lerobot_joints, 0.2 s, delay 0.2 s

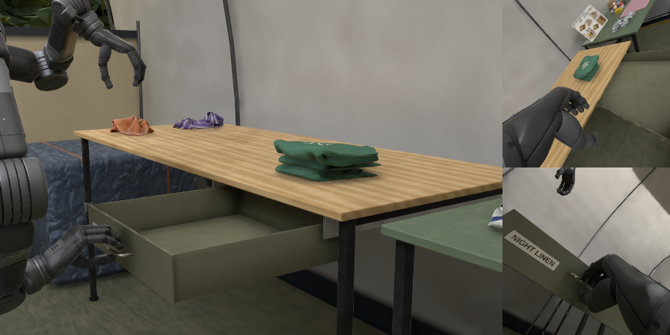R joints 6 49 -89 95 -102 -101 132, 265 -242 686, 94 -2 -34, 34 2 94, 15, tips 14 32 123, 21 63 126, 4 60 125, -13 62 121, -28 65 109. L joints 81 31 -53 128 61 -97 50, 414 42 1019, 8 -4 -100, -84 53 -9, 50, tips 15 -14 124, 21 -79 125, 4 -80 125, -13 -80 122, -27 -82 109. Torso joints 233. Base. Camera -121 -1343 1062, 55 82 -18, 83 -55 0
{"right_j1.pos": 5.7, "right_j2.pos": 49.3, "right_j3.pos": -88.7, "right_j4.pos": 95.1, "right_j5.pos": -102.2, "right_j6.pos": -100.6, "right_j7.pos": 131.6, "right_grip.pos": 15, "right_thumb_x.pos": 14.1, "right_thumb_y.pos": 31.7, "right_thumb_z.pos": 123.0, "right_index_x.pos": 21.4, "right_index_y.pos": 63.1, "right_index_z.pos": 125.9, "right_middle_x.pos": 4.2, "right_middle_y.pos": 60.0, "right_middle_z.pos": 124.7, "right_ring_x.pos": -13.0, "right_ring_y.pos": 62.0, "right_ring_z.pos": 121.4, "right_little_x.pos": -28.3, "right_little_y.pos": 65.5, "right_little_z.pos": 109.5, "left_j1.pos": 81.1, "left_j2.pos": 31.2, "left_j3.pos": -53.0, "left_j4.pos": 127.7, "left_j5.pos": 61.4, "left_j6.pos": -96.5, "left_j7.pos": 50.1, "left_grip.pos": 52, "left_thumb_x.pos": 14.8, "left_thumb_y.pos": -14.2, "left_thumb_z.pos": 124.2, "left_index_x.pos": 20.7, "left_index_y.pos": -79.4, "left_index_z.pos": 125.3, "left_middle_x.pos": 3.7, "left_middle_y.pos": -79.6, "left_middle_z.pos": 125.4, "left_ring_x.pos": -12.5, "left_ring_y.pos": -79.7, "left_ring_z.pos": 121.7, "left_little_x.pos": -27.3, "left_little_y.pos": -82.0, "left_little_z.pos": 109.2, "t1.pos": 232.5, "forward.pos": 0.0, "left.pos": 0.0, "turn_left.pos": 0.0}

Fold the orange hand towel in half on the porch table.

{"right_j1.pos": 5.7, "right_j2.pos": 49.2, "right_j3.pos": -88.7, "right_j4.pos": 95.1, "right_j5.pos": -102.2, "right_j6.pos": -100.6, "right_j7.pos": 131.6, "right_grip.pos": 33, "right_thumb_x.pos": 15.0, "right_thumb_y.pos": 23.1, "right_thumb_z.pos": 124.5, "right_index_x.pos": 20.6, "right_index_y.pos": 69.9, "right_index_z.pos": 125.8, "right_middle_x.pos": 4.2, "right_middle_y.pos": 70.4, "right_middle_z.pos": 125.5, "right_ring_x.pos": -13.0, "right_ring_y.pos": 70.9, "right_ring_z.pos": 121.4, "right_little_x.pos": -27.7, "right_little_y.pos": 72.9, "right_little_z.pos": 109.5, "left_j1.pos": 81.1, "left_j2.pos": 31.2, "left_j3.pos": -53.1, "left_j4.pos": 127.7, "left_j5.pos": 61.4, "left_j6.pos": -96.5, "left_j7.pos": 50.1, "left_grip.pos": 52, "left_thumb_x.pos": 14.6, "left_thumb_y.pos": -14.4, "left_thumb_z.pos": 124.2, "left_index_x.pos": 20.9, "left_index_y.pos": -80.0, "left_index_z.pos": 125.4, "left_middle_x.pos": 3.7, "left_middle_y.pos": -79.8, "left_middle_z.pos": 125.5, "left_ring_x.pos": -12.4, "left_ring_y.pos": -80.4, "left_ring_z.pos": 121.3, "left_little_x.pos": -27.3, "left_little_y.pos": -82.1, "left_little_z.pos": 109.1, "t1.pos": 232.5, "forward.pos": 0.2, "left.pos": -0.1, "turn_left.pos": 0.0}
